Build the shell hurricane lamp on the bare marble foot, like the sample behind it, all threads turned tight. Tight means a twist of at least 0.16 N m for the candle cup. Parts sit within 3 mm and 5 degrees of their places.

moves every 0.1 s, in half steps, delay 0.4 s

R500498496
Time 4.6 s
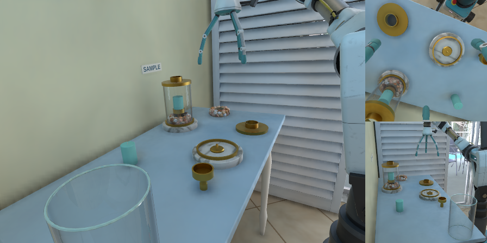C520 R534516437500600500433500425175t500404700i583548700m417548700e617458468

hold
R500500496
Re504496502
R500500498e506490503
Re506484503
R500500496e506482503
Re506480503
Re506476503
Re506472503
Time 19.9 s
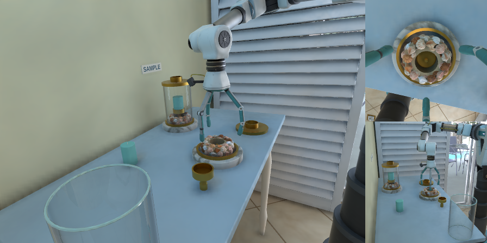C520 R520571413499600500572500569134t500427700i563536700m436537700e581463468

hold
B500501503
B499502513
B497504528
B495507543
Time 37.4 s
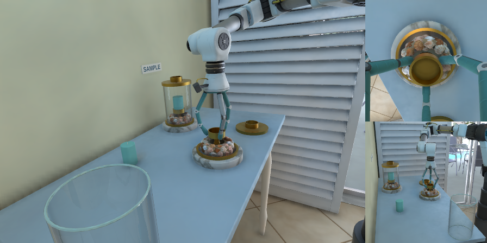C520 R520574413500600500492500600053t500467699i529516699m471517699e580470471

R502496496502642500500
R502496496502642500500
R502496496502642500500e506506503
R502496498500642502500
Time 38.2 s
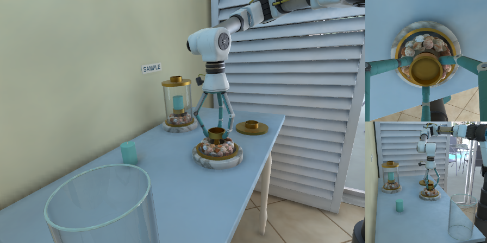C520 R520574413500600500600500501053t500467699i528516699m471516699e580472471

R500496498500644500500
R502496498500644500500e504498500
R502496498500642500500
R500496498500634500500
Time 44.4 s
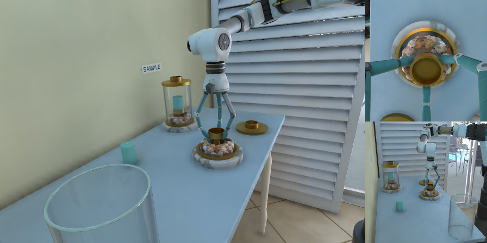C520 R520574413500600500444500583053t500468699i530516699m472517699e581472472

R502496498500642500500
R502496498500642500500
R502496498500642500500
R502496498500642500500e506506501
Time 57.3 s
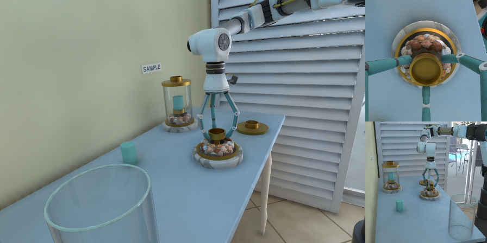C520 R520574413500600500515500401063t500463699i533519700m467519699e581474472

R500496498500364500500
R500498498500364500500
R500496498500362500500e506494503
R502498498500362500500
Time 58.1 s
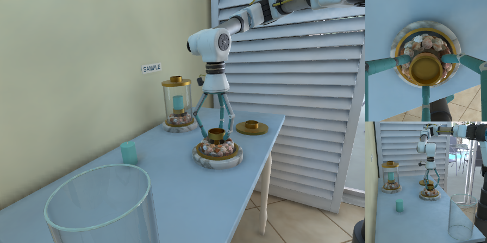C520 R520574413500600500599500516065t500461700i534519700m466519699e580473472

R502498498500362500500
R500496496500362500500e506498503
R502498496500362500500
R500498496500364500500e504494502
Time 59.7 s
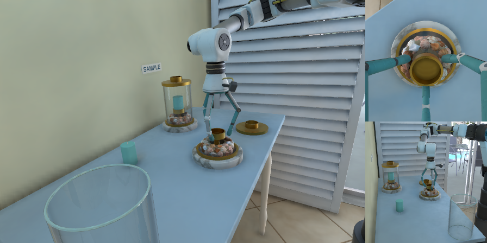C520 R520574413500600500400500501065t500461700i534519700m466519699e580470471

hold
R502498500
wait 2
R500498498
hold
R500498496
Rt500503500i497498500m502499500
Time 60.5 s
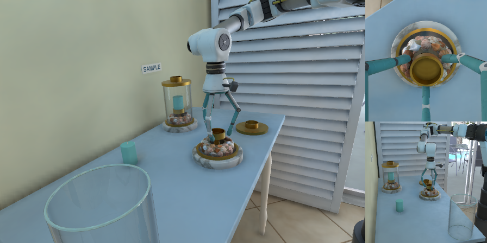C520 R520574414500600500400500499065t500461700i534519700m466519699e580470471

Rt500505500i495497500m504498500
R502498498500504500500t500505500m504498500
R502498498500506500500t500506500i495497500m504498500
R502498498500512500500i499500500m504498500
R502498498502518500500t500502499i496498499m502498500
R500498498502532500500t500507498i490494497m508495498
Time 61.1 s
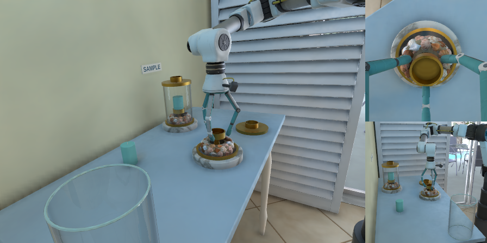C520 R520574413500600500400500500060t500464700i531518700m468518699e580470471

R500498496500564500500t500511497i483491495m514491496e504498502
R500498498500598500500t500513497i481491495m516491496
R500498498500624500500
R500496498500634500500
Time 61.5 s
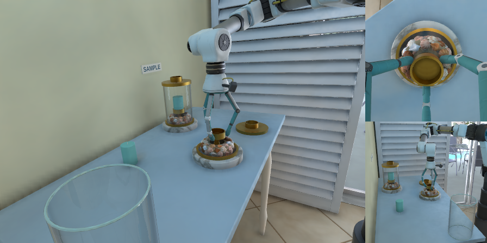C520 R521574414500600500400500505056t500467700i531517700m470518700e580470471

R500496498500636500500e508502503
R500496498500636502500
R502496498502636502500
R502498498502636500500
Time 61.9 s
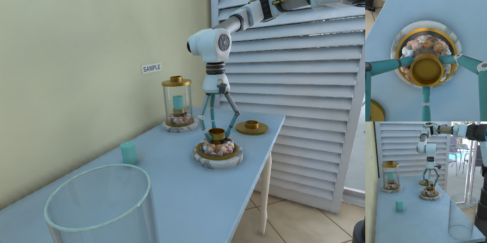C520 R520574413500600500413500550053t500468699i529516699m471517699e580470471

R502496500500636500500e510504503
R502496500500636500500
R502496500500636500500
R502496498500638500500
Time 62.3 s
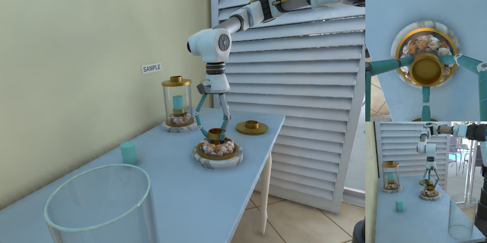C520 R520574413500600500474500597053t500468699i529516699m471516699e580471471

R502496500500638500500e506502501
R502496498502636500500
R502496498502636500500
R502496498500636500500
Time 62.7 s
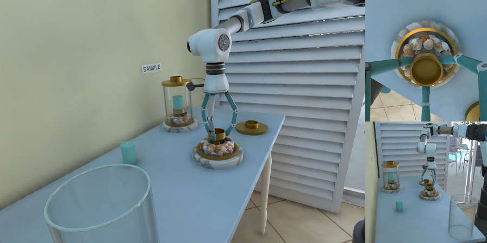C520 R520574413500600500550500587053t500468699i529516699m471516699e580472471

R504496498500636500500e510506503
R504496498500636500500
R504496498500636500500i482493496m517493496
R502496498500636500500e508500503
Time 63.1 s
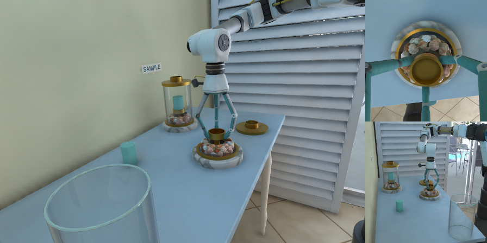C520 R520574413500600500597500525053t500468699i529516699m471516699e580472472

R504496498500636500500
R502496496500630500500
R504496496500594500500m516489496
R502496496500552500500t500511498i480497496m514486496
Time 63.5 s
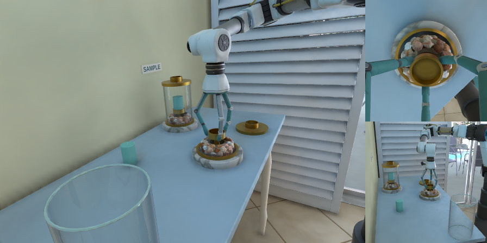C520 R520574413500600500586500449053t500468699i529516699m471516699e581473472

Ri479499496m513484496
Ri478501496m512483496
Ri478502496m511482496
Ri478503496m511481496
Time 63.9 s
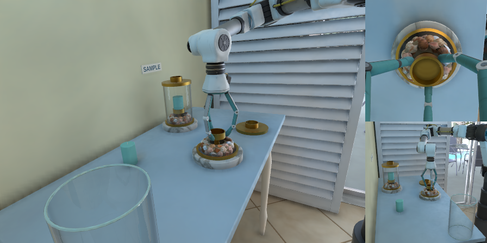C520 R520574414500600500531500405053t500468699i531513699m473521699e581474472

Rt500506499i490500498m506491498
R500496496t500501500i501499500m501501500
R500494496t500499500i502500500m500501500
Rt500499500m499501500
R502484496t500498500i501501500m498501500
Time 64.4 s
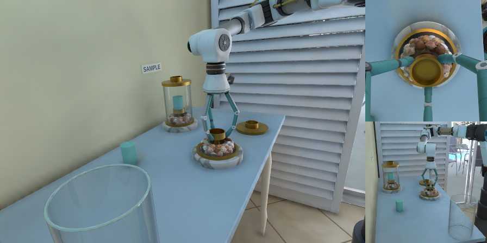C520 R521574414500600500524500403054t500467699i530513699m472521700e581474472

R502470498t500498500i502501500m498502500
R494450497t500492500i506506500m492502500
R480432496t500492500i505507500m493500500
R454428493e477474494
R422436492i501503500m498499500e447474484
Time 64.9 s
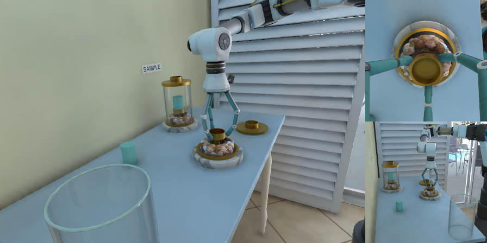C520 R520573413500600500523500403059t500465699i533513700m471523700e581474472

R394450491m499499500e424476474
R378464489m499499500e413482467
R371474488e408484460
R371480488
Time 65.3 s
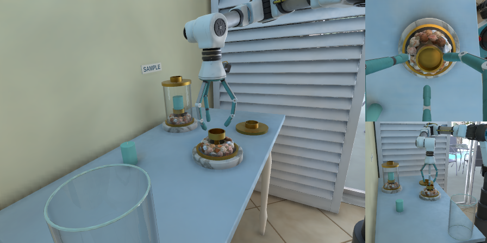C520 R516563413500600500523500403073t500457699i538520700m464523700e581471472

R371484488
R371486486
R371490486
R369496488
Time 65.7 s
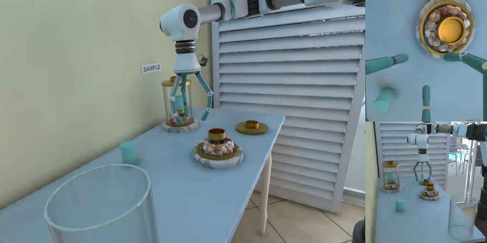C520 R496557412500600500523500403074t500457699i538521700m463522700e566467467

R370506490
R370514490
R380526491
R396538491
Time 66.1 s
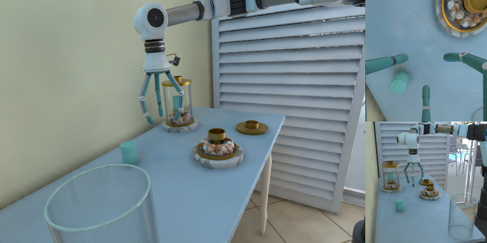C520 R473555411501600500523500403074t500457699i538521700m463522700e550467458

R424546494
R454546495
R480534498
hold
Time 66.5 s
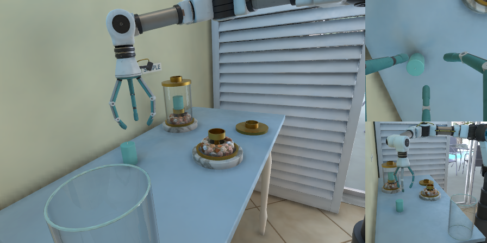C520 R452559410501600499523499403074t500457699i538521700m463522700e535470445

hold
hold
R500498498
hold
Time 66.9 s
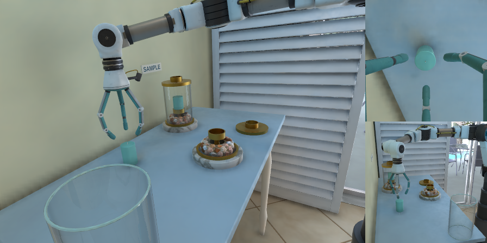C520 R444566410500600500523500403074t500457699i538521700m463522700e527475437

hold
R502514498
R504532498
R504552498
R502562498
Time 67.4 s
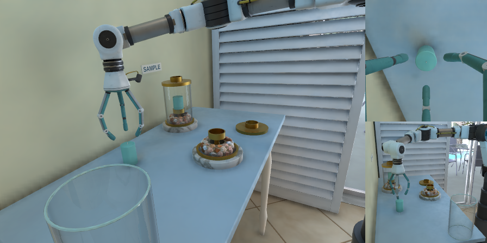C520 R443567410500600500523500403074t500457699i538521700m463522700e527476437

R502558498
R502548498
R502526498
hold
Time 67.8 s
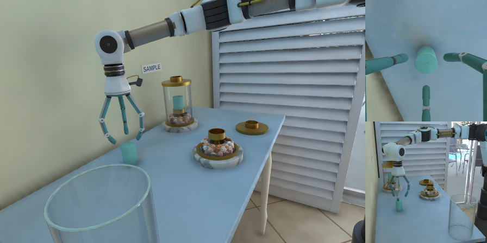C520 R444571410500600500523500403074t500457699i538521700m463522700e527478436

hold
hold
R502498498t500503500i497499500m502498500
Rt500508500i492496500m507496500
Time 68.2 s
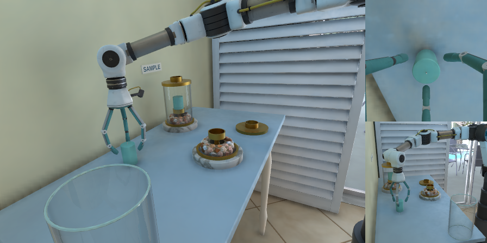C520 R444580410500600500523500403074t500457699i538521700m463522700e527483435

Rt500512500i489494500m511494500
Rt500512500i489494500m511494500
Rt500512500i489494500m511494500
Rt500502500i499499500m502499500
Rt500505498i492495497m508495497
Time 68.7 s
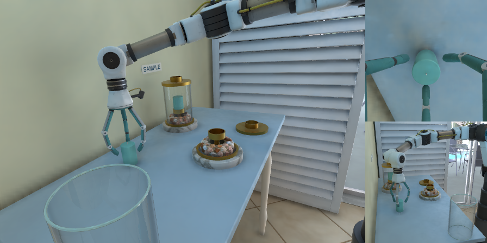C520 R443580410500600500523500403067t500460699i534520700m465520700e527483435

Rt500511496i484491494m517490494
Rt500516496i479488493m521488493
R502494496t500515496
R502490496
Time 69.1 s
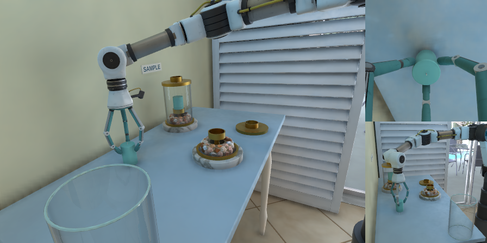C520 R443580410500600500523500403046t500471700i526515700m474515700e527483435

R504472498
R512452499e505470513
R540430500e528454541
R574418502
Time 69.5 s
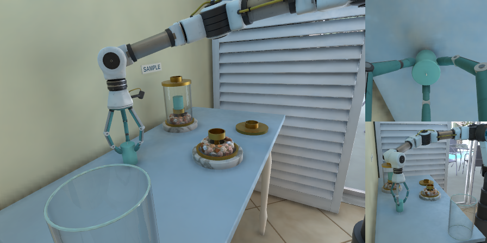C520 R444581410500600500523500403044t500472699i525514699m475514699e527483435

R606416505
R624422507
R632430506
R634434506
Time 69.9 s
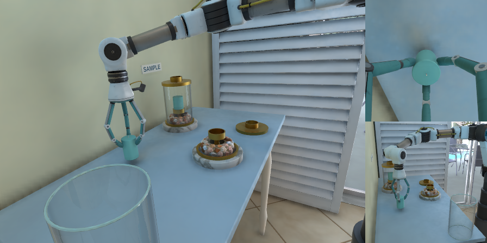C520 R447573410500600500523500403044t500472698i525514699m475515699e528479437

R636434504
R636436504e598470563
R637436502i479490494m521488493
R637438502
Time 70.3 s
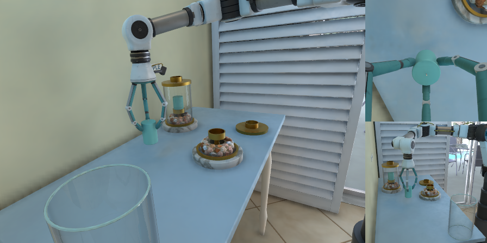C520 R466561412499600500523500403044t500472698i525514699m475515699e542470452

R638448503
R640464503
R634492504
R618516504
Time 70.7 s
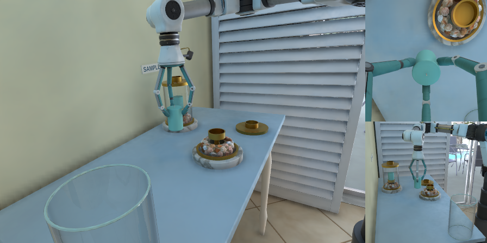C520 R489550412498600500523500403044t500472698i524514699m475515699e559465463

R582534503
R548540501
R518530498
hold
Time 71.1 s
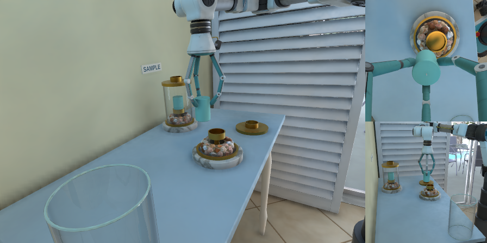C520 R512546413499600500523500403044t500472698i524514699m475515699e577464470

R502502496500500498500
R502498498
hold
hold
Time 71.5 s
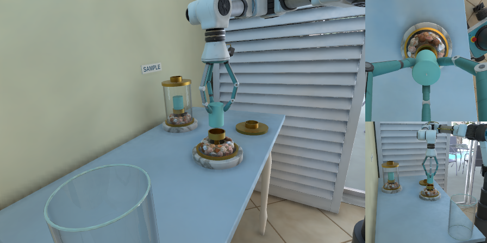C520 R520552413500600500523500403044t500472698i524514699m475515699e585468472

R500506498e506498501
R500514498e504498500
R500522498
R502524496
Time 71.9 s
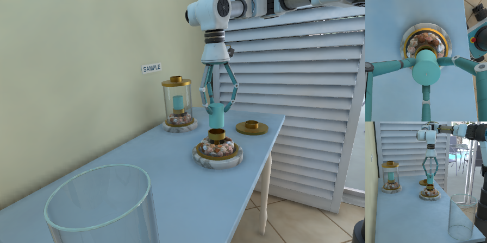C520 R520552413500600500523500403044t500472698i524514699m475515699e585468472

R502524496
R502524496
R502522498
R500520498
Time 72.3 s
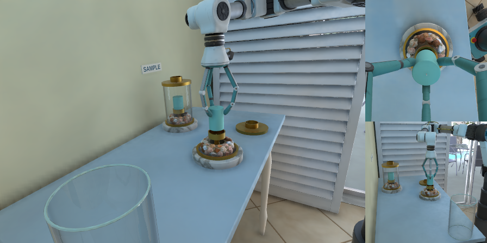C520 R520555413500600500523500403044t500472698i524514699m475515699e584468472

hold
hold
hold
hold
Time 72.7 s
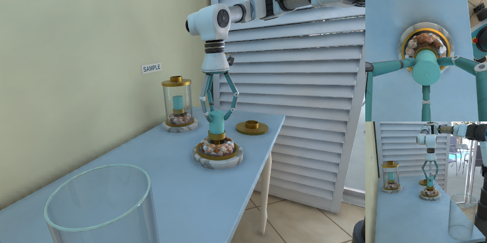C520 R520559413500600500523500403044t500472698i524514699m475515699e584469472

Rt500507498i490494497m511494497
Rt500499500i500500501m500500501
R502494496i501501500m499500500
R502492496t500499500i501501500m499501500
R502476496t500498500i501501499m499501499
R501456494t500498500i502501500m498501500
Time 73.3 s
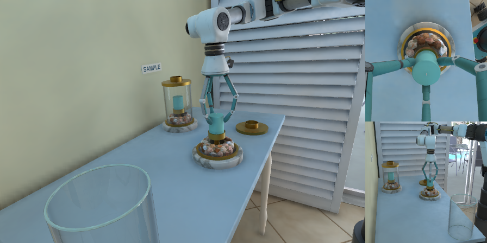C520 R520561413500600500523500403044t500472698i525514699m475515699e583470472

R494436481t500491500i507504500m492504500
R486426462t500486501i512507500m488507500
R469428432500498500500t500483501i515508500m485508500
R456436405500496500500t500483500i516509500m485509500e407458466
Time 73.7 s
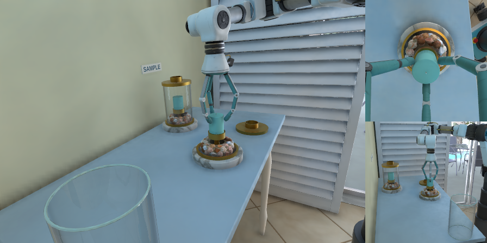C520 R520559413500600500523500403049t500469699i527516699m473516699e583469472

R446446384t500483500i515509500m485509500e383456449
R443452375502496500500t500483500i515509500m485509500
R443458371500496500500t500483500i515508500m485508500
R443462371t500484500i515508500m485508500
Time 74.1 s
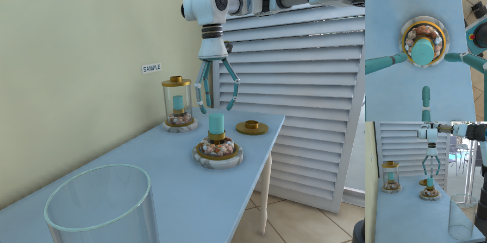C520 R517548407500600500524500403083t500452700i541524699m459524700e579466471

R443466371498496502500t500489500i511506500m489506500
R443468373500496502500
R443468371e405476406
R443468371500496500500e410478398
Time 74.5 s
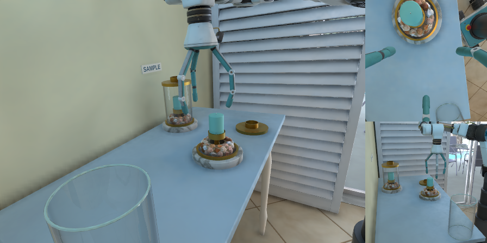C520 R506540387500600501526501403129t500428700i561535700m439535700e557458461

R441470371e419480395
R443474371498496500500e427486394
R441476371498496502500
R441476371
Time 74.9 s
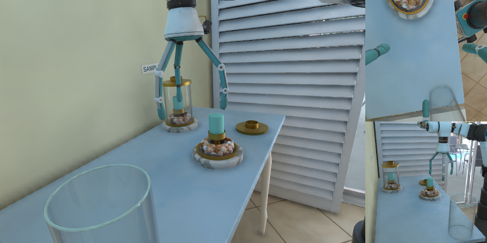C520 R496535366500600501528501404147t500420700i569540700m431540700e538454446

R439480371500496502500
R439484371500496502500
R439492369500496502500
R441500373500496502500
